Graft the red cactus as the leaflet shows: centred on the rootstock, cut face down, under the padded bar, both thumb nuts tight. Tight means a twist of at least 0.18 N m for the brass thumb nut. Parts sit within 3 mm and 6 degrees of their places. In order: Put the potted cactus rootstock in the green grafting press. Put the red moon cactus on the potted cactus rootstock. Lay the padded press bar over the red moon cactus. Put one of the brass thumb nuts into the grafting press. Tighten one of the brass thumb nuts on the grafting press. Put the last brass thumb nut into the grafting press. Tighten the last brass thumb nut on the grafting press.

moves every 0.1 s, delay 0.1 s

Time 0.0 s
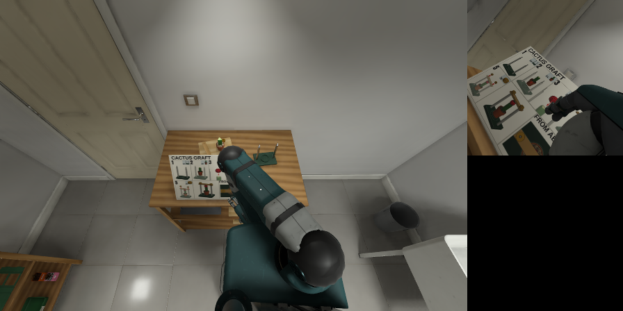C556 R501724319472588537455453576096t515488623i521606624m504606625e498628333 E503556

hold
R500496506500502500500
R499490515499504501500
R498483528498506502500
R498477538497509502500
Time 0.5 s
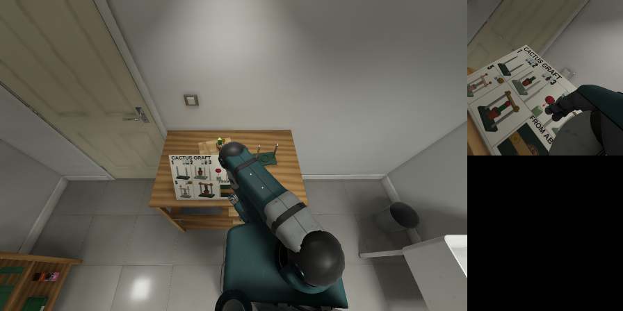C556 R501721323472589537458454578096t515488623i521606624m504606625e499624334 E503556

R499472545496510502500
R499471548495510502500
R499471550494510502500
R499472550494509503500
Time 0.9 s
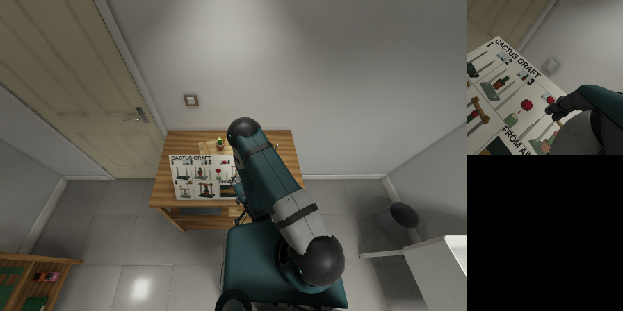C556 R500712339474590536469457585096t515488623i521606624m504606625e506600337 E503556

R499473550493509503500
R499473551493509503500
R499474552492508503500
R499475552491508502500
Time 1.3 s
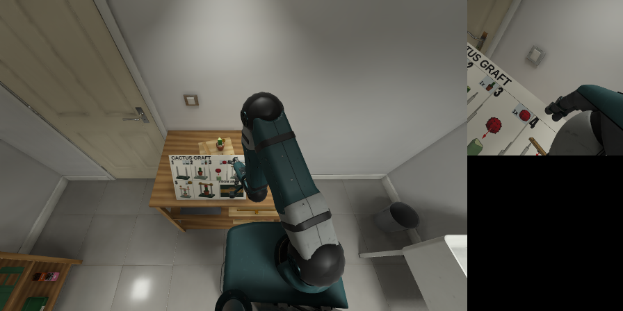C556 R499701360474592530482465592096t515488623i521606624m504606625e516576333 E503556

R499477553491508502500
R499478553490508502500
R498479554489508502500
R498480554489507502500
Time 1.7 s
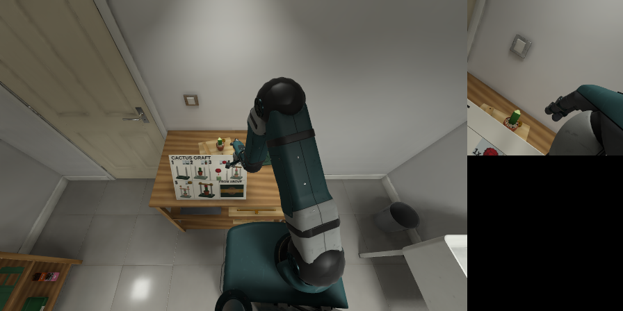C556 R498690384474595519495479598096t515488623i521606624m504606625e522563327 E503556

R498482554489507501500
R498484555489506500500
R497485555489505500500
R497486555490505499500
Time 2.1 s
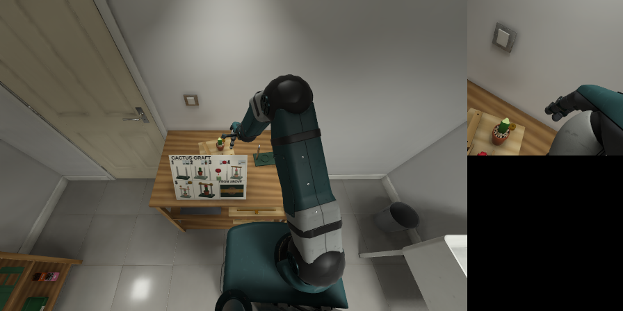C556 R496683406474596506505495600096t515488623i521606624m504606625e525561327 E503556

R497488548492504499500
R498491538494503499500
R499494523496501499500
R500497510
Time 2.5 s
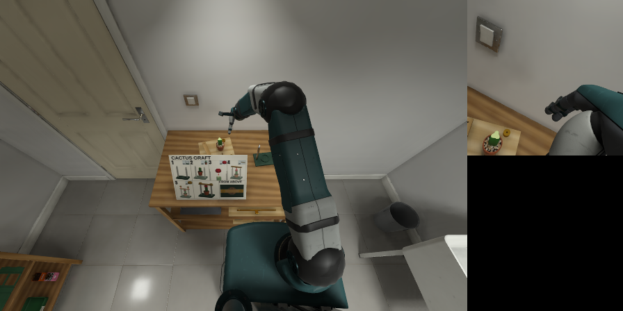C556 R495679422474597497509506599096t515488623i521606624m504606625e526568332 E503556

hold
hold
B502500501
B511500507
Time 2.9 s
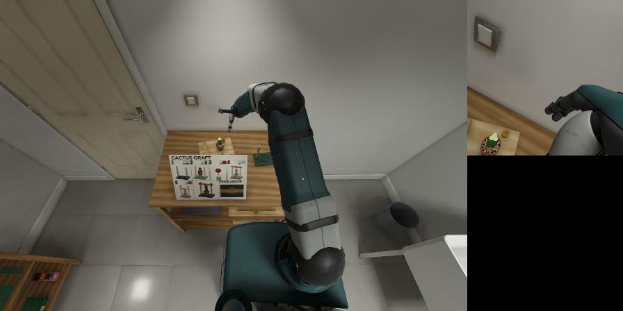C556 R495679425475597495509507599096t515488623i521606624m504606625e526570333 E503556

B525500516
B537501523
B537501523
R499501502 B526500515
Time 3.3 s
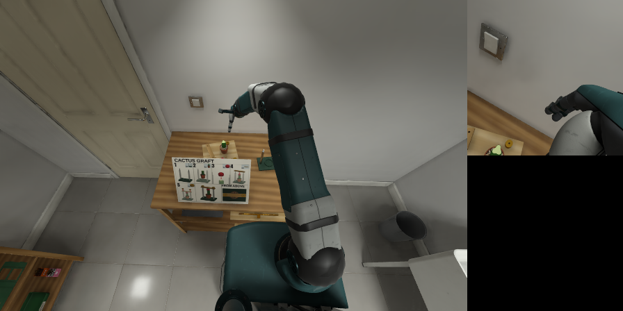C556 R494679425475597496509507599096t515488623i521606624m504606625e526570331 E503556

R500498497
hold
hold
hold
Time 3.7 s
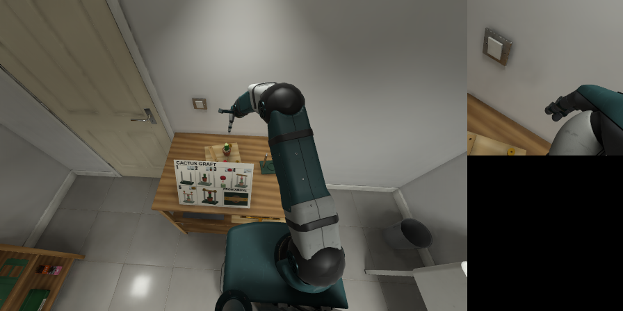C556 R495678425475597496509507599096t515488623i521606624m504606625e526570333 E503556

hold
hold
hold
hold
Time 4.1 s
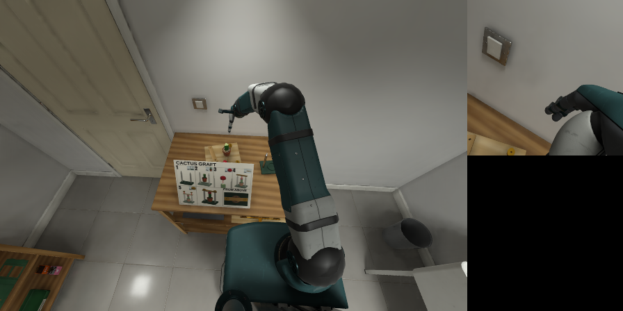C556 R495679425475597496509507599096t515488623i521606624m504606625e526570333 E503556

R500503501e500503500
R500510501e500509500
R500516500e500516500
R500522499e500521500
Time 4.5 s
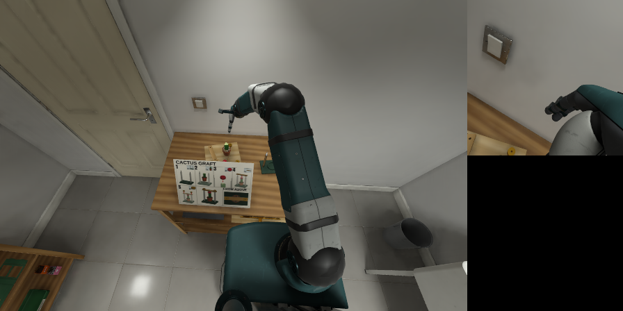C556 R495679425475597496509507599096t515488623i521606624m504606625e526570333 E503556

R500527500e500525502
R500526500e500524501
R500524500e500523500
R500521500e500522500
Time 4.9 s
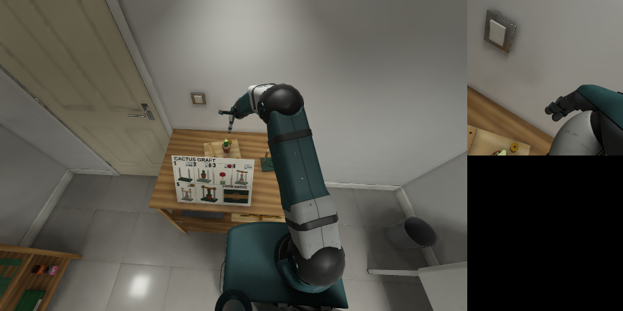C556 R495680425475597496509507599096t515488623i521606624m504606625e525570333 E503556

R501521500e500522500
R501521500e500521500
R500522500e500521500
R500521500e500521500
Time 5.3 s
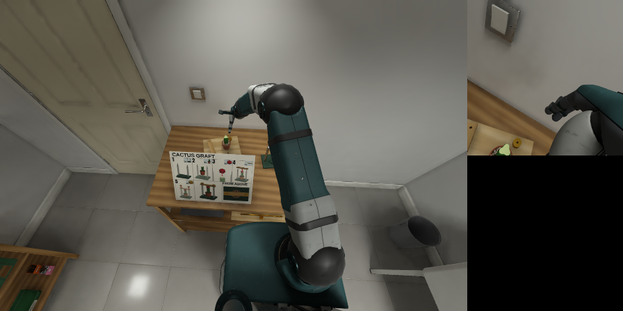C556 R495680425475597496509507599096t515488623i521606624m504606625e525571333 E503556

R500521500e500521500
R500520500e500520500
R500519500e500519499
R500518500e500519499
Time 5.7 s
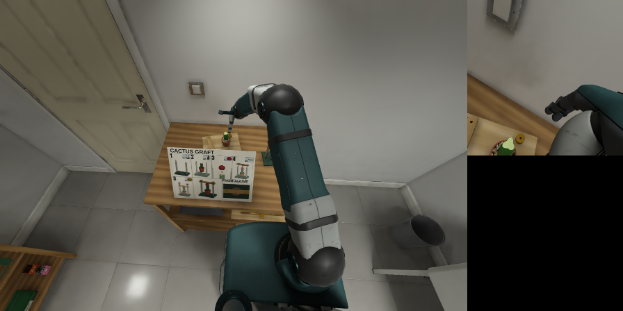C556 R495681425475597496509507599096t515488623i521606624m504606625e525570333 E503556

R500516499e501518498
R500510500e501513498
hold
hold
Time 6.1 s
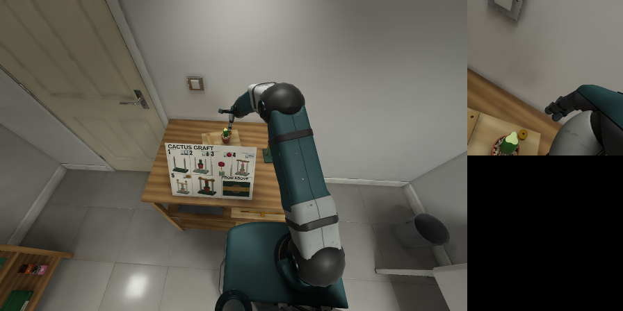C556 R495679425475597496509507599096t515488623i521606624m504606625e526570333 E503556

hold
hold
hold
R497505503500496498500t500509501i500491501m500490500
R493511506500492495500t500512501i500488501m500488500
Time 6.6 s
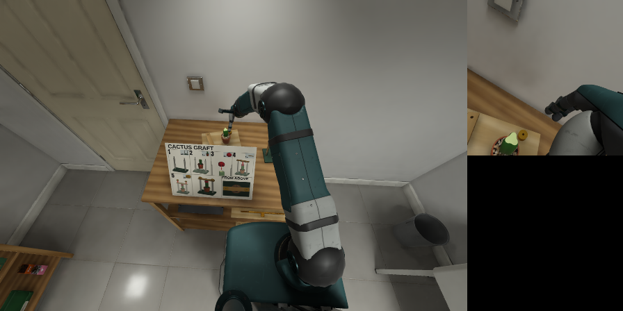C556 R495678425475597496509507599096t515488623i521606624m504606625e526570333 E503556

R488519510501486491500t500513501i500487501m500488500
R484523514502482489500t500504501i500498500m500499500
R483527514502480488500t500517501i500490501m500494500
R484529513502481489500t500506500i500497500m500498500
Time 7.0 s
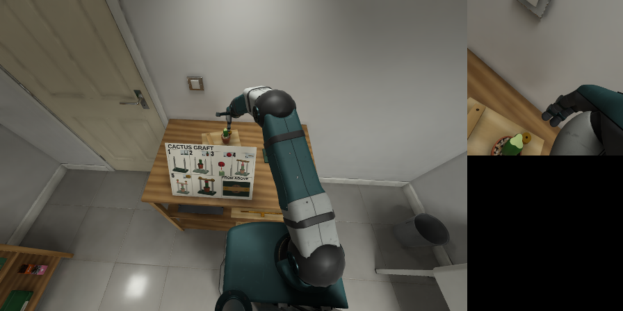C556 R491685429487599493492506599078t515501625i521592626m504594625e523578337 E503556

R488527509501485491500t501519499i500488500m500492500
R492523505501490494500t500494499i500503499m500499500
R497513502
R499505500
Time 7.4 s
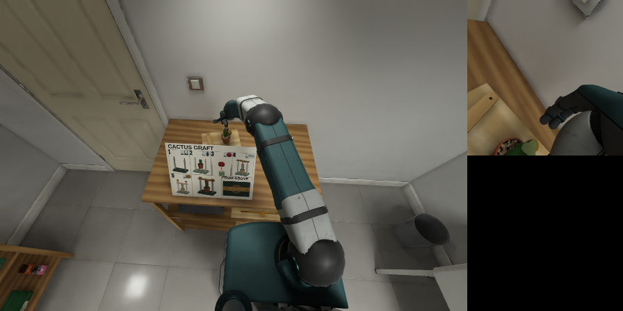C556 R486696433502600493471507595057t516514625i521584626m504589625e519591340 E503556

R500500500500500500500i500502500
hold
hold
R501511499
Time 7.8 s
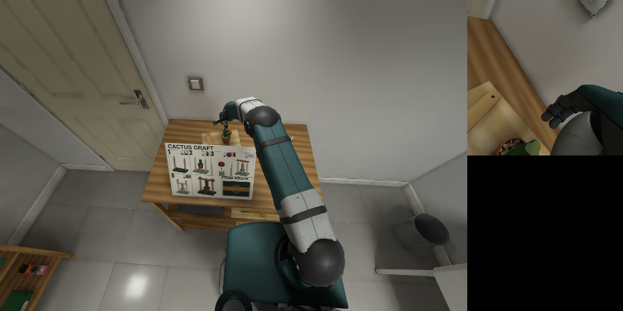C556 R486697433502600493470507595071t515504625i521590625m504590625e519593341 E503556

R502523498
R502532498
R501533499
R501531499
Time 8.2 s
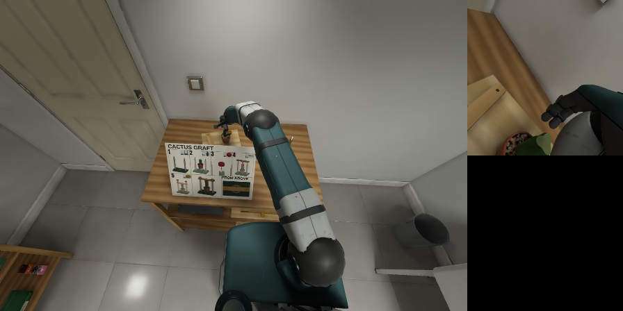C556 R486705432502600493470507595072t515504624i521590626m504591625e519598342 E503556

R500527499
R500517500
hold
hold
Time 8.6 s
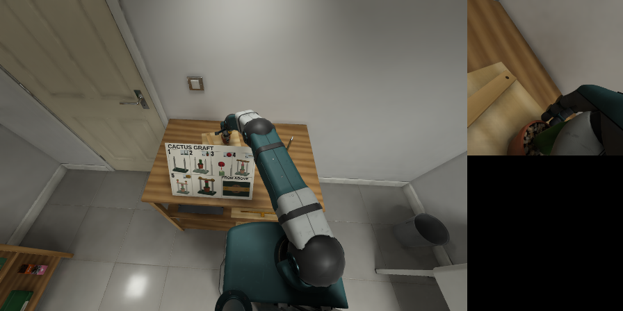C556 R486716432502600493470507595072t515504624i521590626m504591625e518607343 E503556

hold
hold
Rt500505500i500496500m500495500
hold
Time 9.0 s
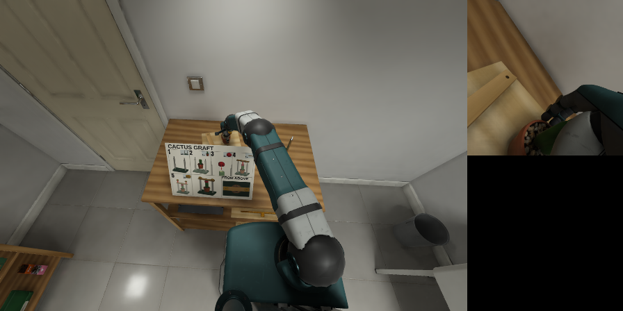C556 R486716432502600493470507595072t515504624i521590626m504591625e518607343 E503556

Ri500496500m500495500
Rt500504500i500495500m500495500
Rt500504500m500495500
Rt500504500i500495500m500495500
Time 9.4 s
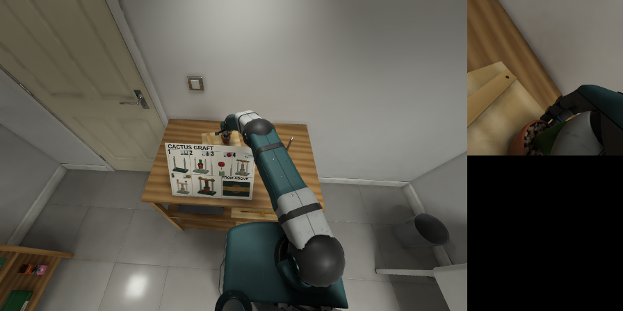C556 R486716432502600493470507595060t515509625i521584626m504584625e518607343 E503556

Rt500499500i500495500m500495500
Ri500495500m500495500
Rt500499500i500500499m500499500
Rt500507500i500499500
Rt501513499i500496499m500499499
Rt501516499i500492500m500497499
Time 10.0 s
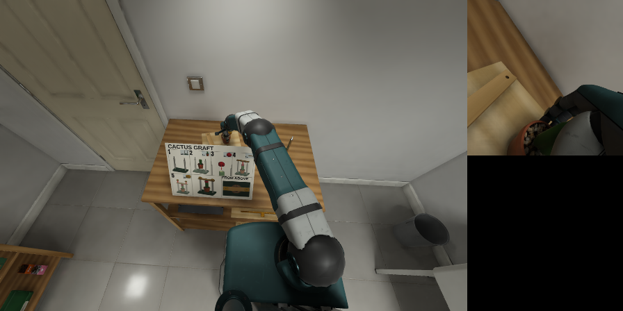C556 R486716432502600493470507595054t515511625i521580625m504580626e518607343 E503556

R500498500t501513499i500492499m500496499
R500491500t500513498i500490499m500494499
R502481500
R509469498501502500500
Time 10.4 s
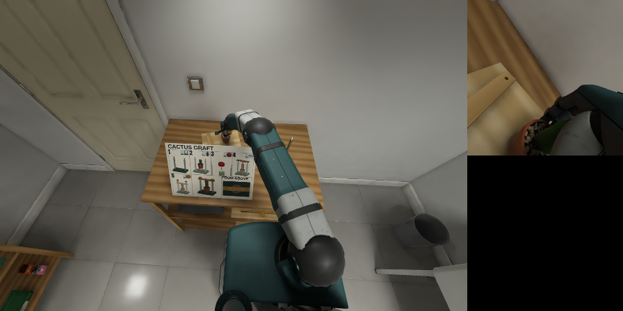C556 R486714432502600493470507595052t515513624i522579625m504579625e518606343 E503556

R518460496501503501500
R531459493501506501500
R541462491501508501500
R548466491500509501500
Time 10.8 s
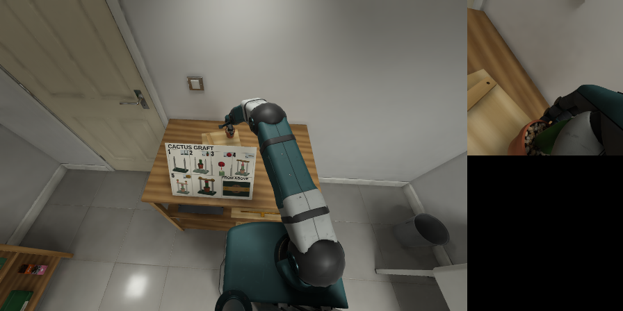C556 R495699430500600495476505597052t515512624i522579625m504579625e522590341 E503556

R550469491500509501500
R553472491500510501500
R554475490499511501500
R556478491498511501500t502514499i499491499
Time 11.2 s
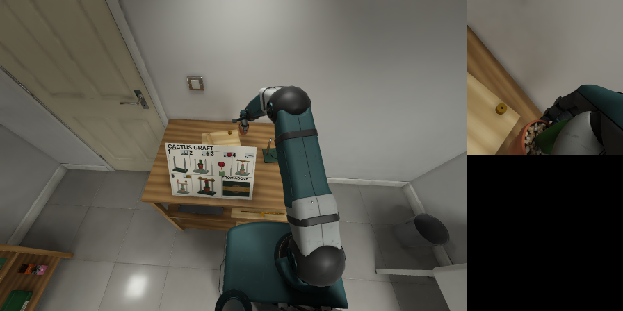C556 R513688427498600496487504599052t515512624i522579625m504579625e532575337 E503556

R557480491498511500500
R557483490498511500500
R558487488497511500500
R557493486496510500500
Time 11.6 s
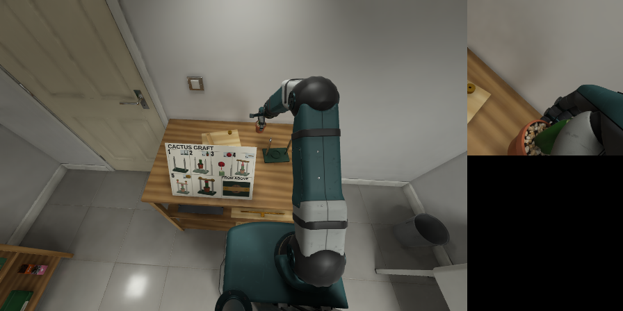C556 R538679422496600494505506600052t516512624i521579625m504579625e542566332 E503556

R555500484497509499500
R546511480498506499500
R535523477499504498500
R523537476500501498500
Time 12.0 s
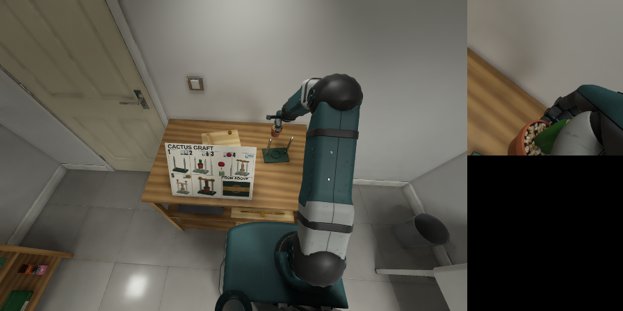C556 R557681415496600491516509598052t516512624i521579625m504579625e551563330 E503556

R513547478501500498500
R506552484502499498500
R502549490t500514499
R501539495501499499500
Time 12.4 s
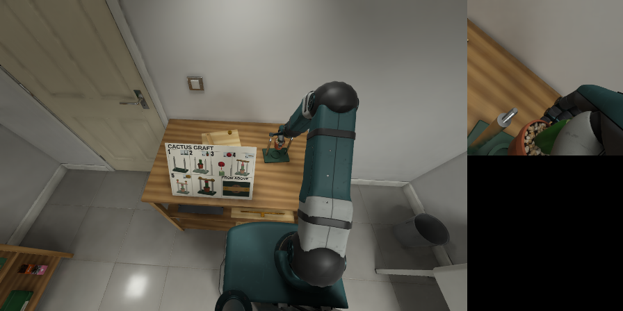C556 R562700407498600493516507598052t516512624i521579625m504579625e555570334 E503556

R501526498
R500513499
hold
hold
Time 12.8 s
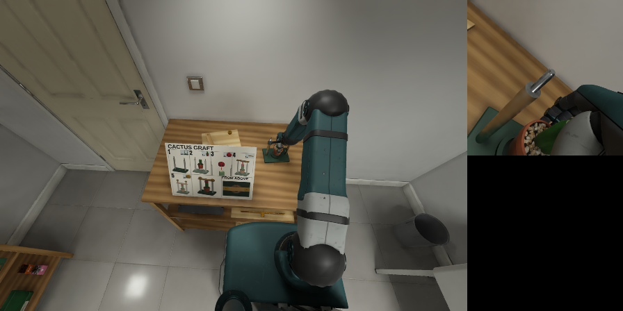C556 R562710406499600493516507599052t515512625i521579625m504579625e556579339 E503556

hold
hold
R500504500
R500509500
R500511500
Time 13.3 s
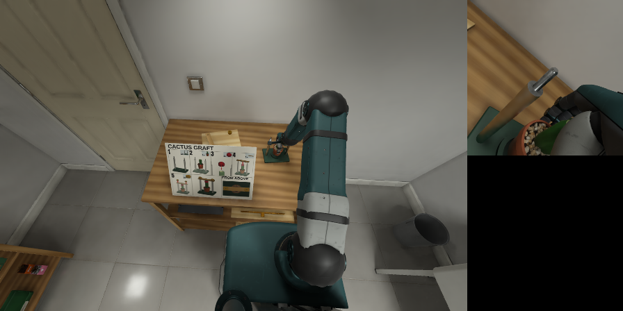C556 R562711407499600494516507599052t515512625i521579625m504579625e556579339 E503556

R500510500
R500507499499500500500
R500506500
hold
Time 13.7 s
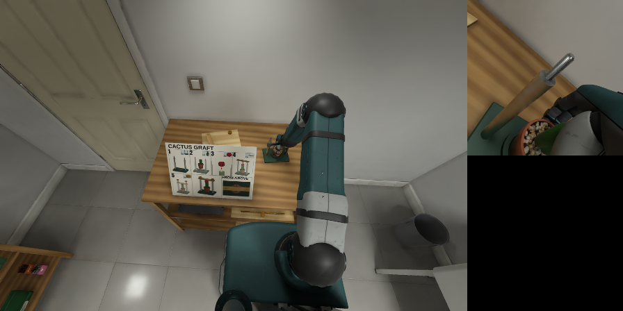C556 R562714406499600493516507599050t516511625i521576625m504576625e556582341 E503556

Rt499515498i500495499m500499500
Rt499511499i500496500
Rt500504500i500499500m500499500
Rt500499500i500501500m500501500
Rt500497500i500503500m500503500
Rt500496500i500505500m500506500
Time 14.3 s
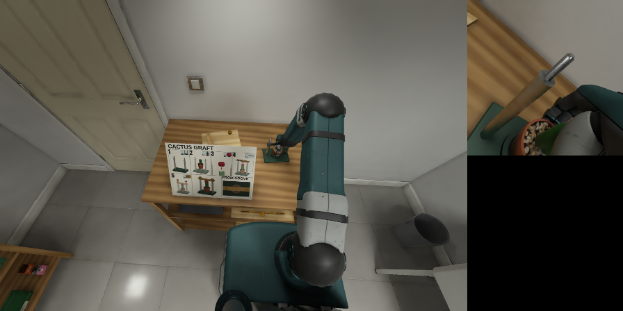C556 R562714407499600493516507599052t516510625i521577625m504576625e556582340 E503556

R500501500t500493500i500510500m500511500
Rt499493500i500509500
hold
hold
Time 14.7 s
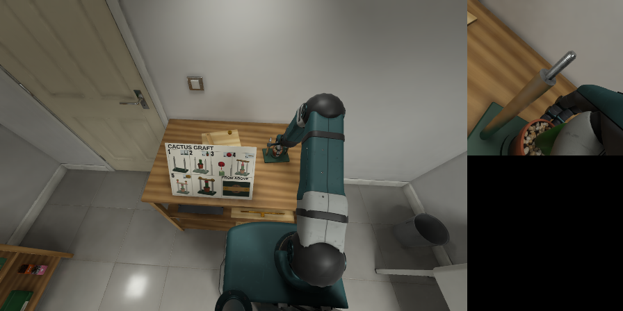C556 R562715407499600493515507599065t516504625i521584625m504584625e556582340 E503556

hold
hold
R499498499502500500500t500501499
R499495497505500499500
R499494497506500499500t500502500
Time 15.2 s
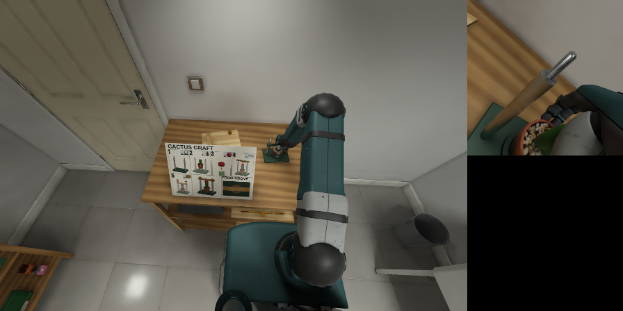C556 R562714406499600495516505599072t515501624i521588625m504588625e556582340 E503556

R499494497506500499500
Rt500504500
R499499499t500504500
hold
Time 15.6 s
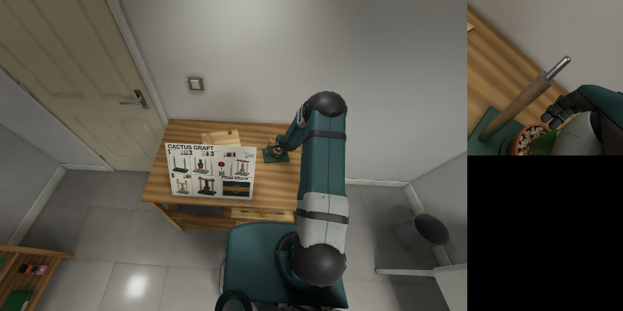C556 R562712406500600502515498599069t515504624i521588625m504588625e556580339 E503556

hold
Rt500505500i500496500m500497500
Rt500506500i500494500m500495500
Rt500502500i500494500
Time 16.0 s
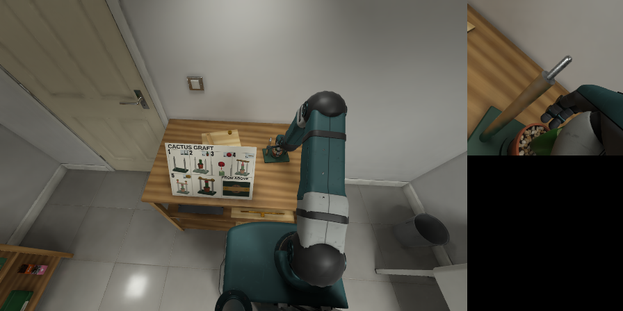C556 R562712405500600501515499599065t515506624i521586625m504586625e556580339 E503556

Ri500494500m500495500
Ri500495500m500496500
Ri500495500m500496500
Ri500495500m500496500
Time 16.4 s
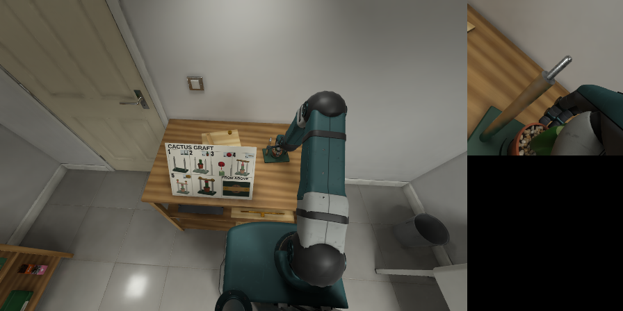C556 R562712405500600501515499599059t515507624i521580625m504581625e556580339 E503556

Ri500495500m500496500
Ri500501500m500496500
Ri500501500m500496500
Rm500496500
